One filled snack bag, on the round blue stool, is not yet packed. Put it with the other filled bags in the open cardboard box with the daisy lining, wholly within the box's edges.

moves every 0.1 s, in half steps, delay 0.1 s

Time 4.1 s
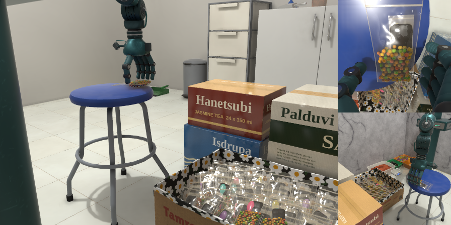C516 R466540535500600500551500586092t500443644i535554647m512554647r488554647l465554647

R500516500t500503500i500496500m500496500r500496500l500496500
Rt500504500i500496500m500496500r500496500l500496500
Rt500504500i500495500m500495500r500495500l500495500
Rt500504500i500495500m500495500r500495500l500495500
Rt500504500i500495500m500495500r500495500l500495500
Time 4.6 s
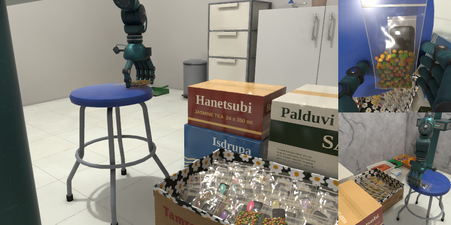C516 R466543535500600500551500586083t500447644i535548647m512548647r488548647l465548647

Rt500504500i500495500m500495500r500495500l500495500
Rt500505500i500495500m500495500r500495500l500495500
Rt500505500i500495500m500495500r500495500l500495500
Rt500505500i500495500m500495500r500495500l500495500
Rt500505500i500495500m500495500r500495500l500495500
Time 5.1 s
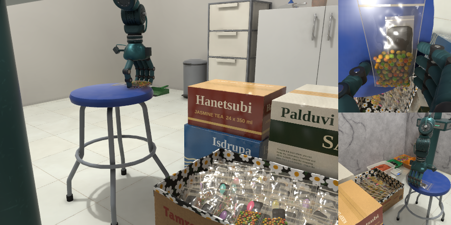C516 R466543535500600500551500586071t500451644i535541647m512541647r488541647l465541647

Ri500495500m500495500r500495500l500495500
Rt500505500i500495500m500495500r500495500l500495500
Rt500505500i500495500m500495500r500495500l500495500
Rt500505500i500495500m500495500r500495500l500495500
Rt500505500i500495500m500495500r500495500l500495500
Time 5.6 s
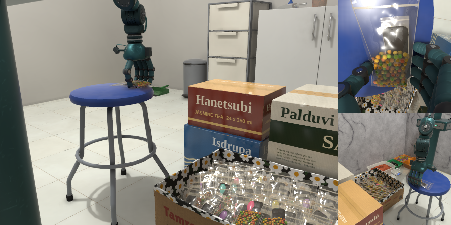C516 R466543535500600500551500586060t500456644i535535647m512535647r488534647l465534647

Rt500505500i500495500m500495500r500495500l500495500
Rt500505500i500494500m500494500r500495500l500495500
Rt500505500i500494500m500494500r500494500l500494500
Rt500505500i500494500m500494500r500494500l500494500
Rt500505500i500494500m500494500r500494500l500494500
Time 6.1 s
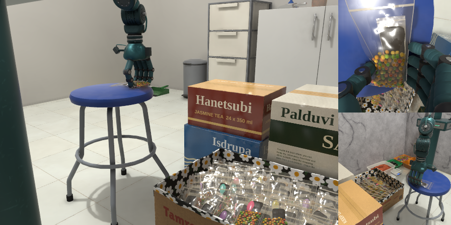C516 R466543535500600500551500586049t500460644i535527647m512527647r488527647l465527647

Rt500505500i500494500m500494500r500494500l500494500
Rt500505500i500494500m500494500r500494500l500494500
Rt500505500i500494500m500494500r500494500l500494500
Rt500505500i500494500m500493500r500494500l500494500
Ri500493499m500493499r500493499l500493499
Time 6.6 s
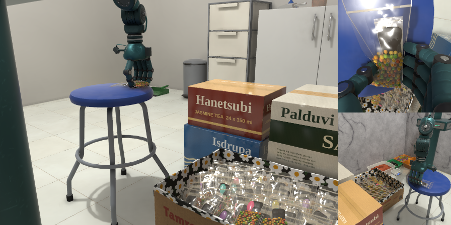C516 R466543535500600500551500586038t500464645i535520647m512520647r488520647l465520647

Rt500505500i500493499m500493499r500493499l500493499
Rt500505499i500493499m500493499r500493499l500494499
Rt500505500i500494500m500494500r500494500l500494500
Rt500505500i500495500m500494500r500495500l500495500
Rt500505500i500495500m500494500r500494500l500495500
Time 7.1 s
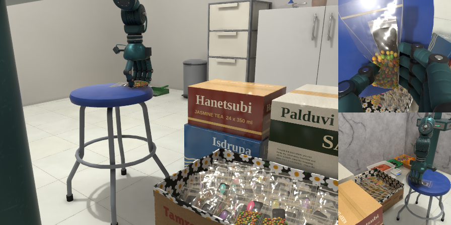C516 R466543535500600500551500586029t500466645i535513647m512513647r488513647l465513647

Rt500506499i500494499m500493499r500494499l500494499
Ri500494499m500493499r500493499l500494499
Rt500506499i500494499m500493499r500493499l500494499
Rt500501500i500495500m500494500l500495500
Ri500495500m500494500r500494500l500495500
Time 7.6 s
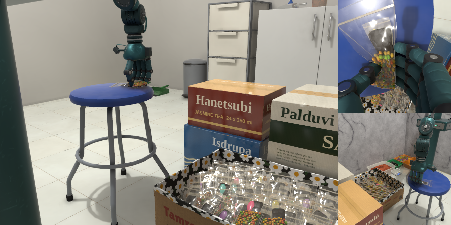C516 R466543535500600500551500586020t500468645i535506647m512506647r488506647l465506646

Ri500495500m500495499r500494500l500495500
Rt500503499i500499499m500498498r500499499l500499499
Rt500507498i500498499m500497498r500498498l500499499
R500496500t500509498l500499499
R500486500i500498499m500497499
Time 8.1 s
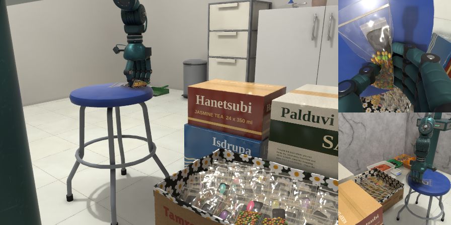C516 R466543535500600500551500586016t500469644i535503647m512502646r488503646l465503646

R500470500
R502452499
R508438494
R519434485
R525442480
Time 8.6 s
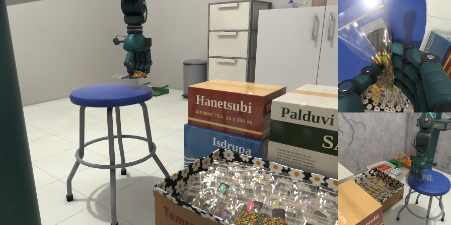C516 R467533534500600500551500586012t500472644i535503646m512502646r488503646l465503646

R525458480
R519478485r500498500
R512490492
hold
Rm500497499r500498499
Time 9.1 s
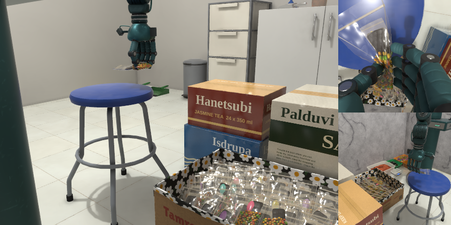C516 R471526531500600500551500586012t500472644i535502646m512502646r488503647l465503646

hold
hold
R513500484501508502500
R529500465503518501500i500498500l500498500
R550498446504528499500
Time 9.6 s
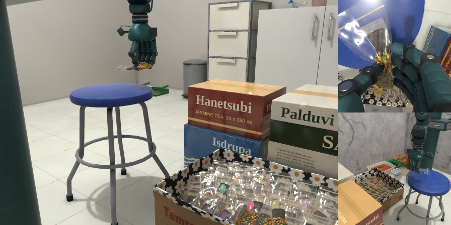C516 R474526528500600501555499583011t500472644i535502646m512501646r488502646l465502646

R560500435507534500500
R567502425507538500500
R567504425506540501500
R567508425506540501500t500504499
R567514425506540501500
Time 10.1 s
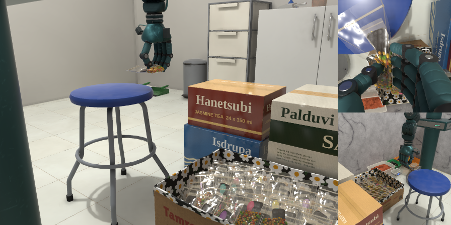C516 R488526512501600506576496565011t500472644i535501646m512501646r488502646l465501646

R567518425506540498500
R567524428506540498500
R565530429504538499500
R563538430506538501500
R562544431507540500500
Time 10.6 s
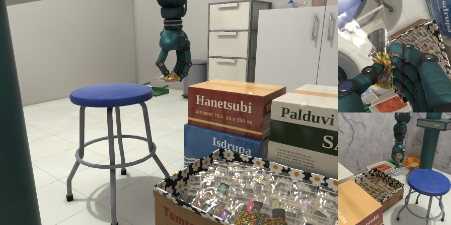C516 R506533493504599511594493532010t500473644i535501646m512501646r488502646l465501646

R560550435507540500500
R555556438506538498500
R552562442506538498500
R548570446507540500500
R544574448506540501500
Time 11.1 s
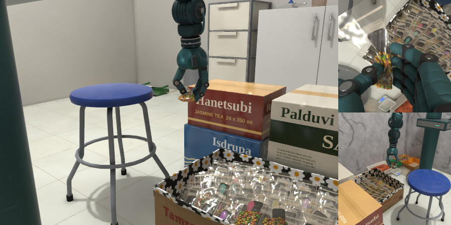C516 R520548478508599514600492498010t500473643i535501646m512501646r488502646l465501646

R540580453507540500500
R538584457506540498500
R533586463506538498500r500498499
R529590468506538498500
R526592470507540500500
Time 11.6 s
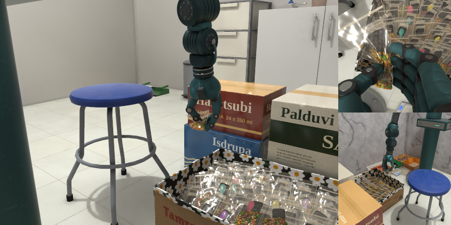C516 R528566468513598516595493468010t500473643i535501646m512501646r488502646l465501646

R522594473507540500500
R524594474507540500500
R522596475506538498500
R519594478506536498500
R517598479506534498500
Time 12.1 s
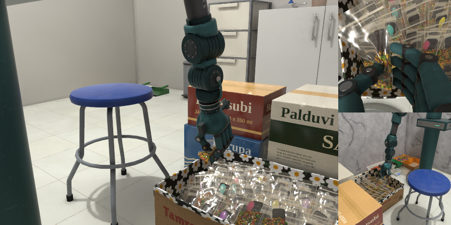C516 R534590462518597516579495438010t500473643i535501646m512501646r488502646l465501646

R516602481504522499500
R515604483
R511594488
R505578494
R502554499
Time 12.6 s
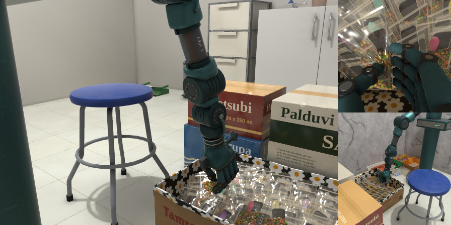C516 R538615458520597515570497429010t500473643i535501646m512501646r488502646l465501646

R500538500
R500520500
hold
hold
hold
hold
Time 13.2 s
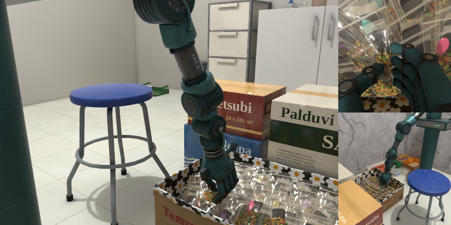C516 R538620458520597516570497429010t500473643i535501646m512501646r488502646l465501646

hold
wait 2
Rt500503500i500501500m500499500r500499500l500501500
Rt500494501i500514503m500513503r500514503l500514503
Rt500480502i500538503m500537503r500531504l500538503
Rt500472501i500543501m500550500r500544501l500543501
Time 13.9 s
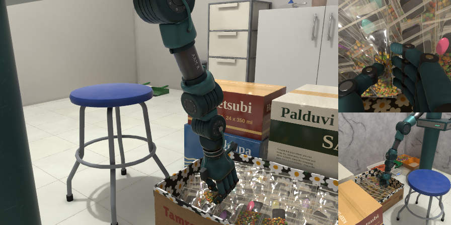C516 R538620458520597516570497429012t500473644i535504647m512503647r488504647l465504647

Rt500474500i500540498l500540498
Rr500522498
Ri500513498m500511498r500515498l500513498
Rr500509498
Rl500503499
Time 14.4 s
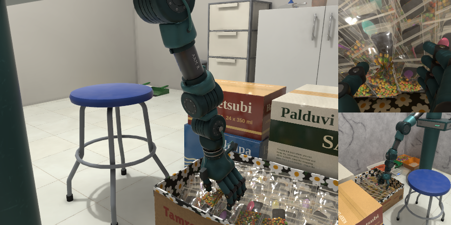C516 R538620458520597516570497429087t500446645i535552647m512552647r488550648l465552647

Rr500503499
hold
hold
hold
hold
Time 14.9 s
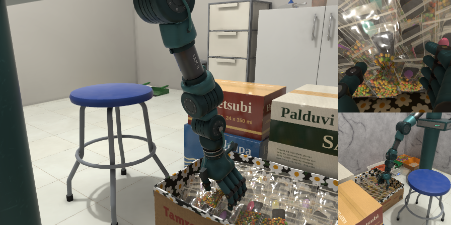C516 R538620458520597516570497429091t500444644i535553647m512554647r488554647l465554646

R500498500
hold
R500496500
R498490497
R497478495
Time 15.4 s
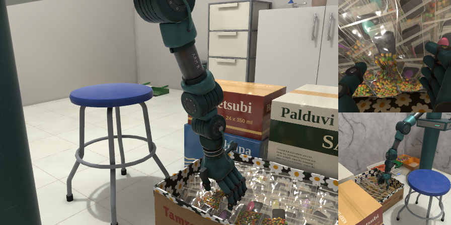C516 R537620458520597516570497429092t500444644i535553647m512554647r488554647l465554646

R494466495
R490454492
R486434490
R484416487
R480404485
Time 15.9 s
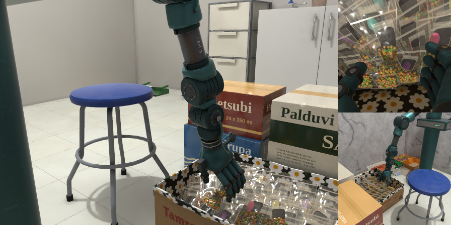C516 R536611456521597516570497429092t500444644i535553647m512554647r488554647l465554646

R480400485
R480406485
R483418485
R486438490
R491460494
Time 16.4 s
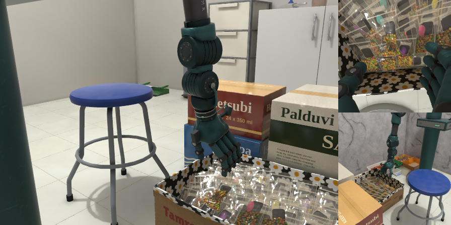C516 R531588452521597516570497429092t500444644i535553647m512554647r488554647l465554646

R496480498
hold
hold
hold
hold
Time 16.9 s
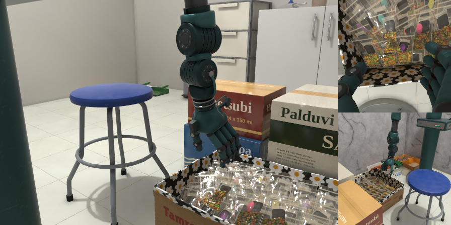C516 R530582452520597516570497429092t500444644i535553647m512554647r488554647l465554646

hold
hold
hold
hold
hold
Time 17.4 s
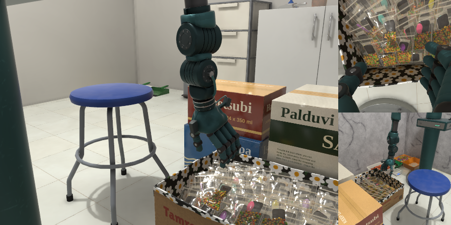C516 R530582452520597516570497429092t500444644i535553647m512554647r488554647l465554646

hold
hold
hold
hold
hold
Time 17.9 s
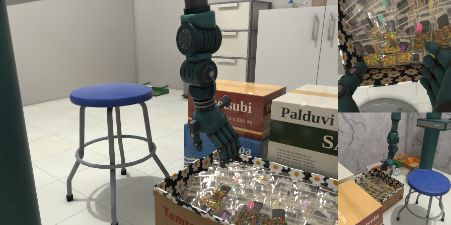C516 R530582452520597516570497429092t500444644i535553647m512554647r488554647l465554646

done
